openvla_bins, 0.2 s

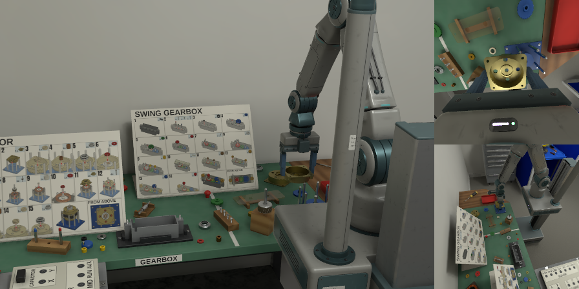R 247 81 1725, -2 93 36, 98 -5 19, 82. Base. Camera 846, 2 -93 -36

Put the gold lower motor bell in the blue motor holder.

160 130 128 128 124 127 170 128 128 128
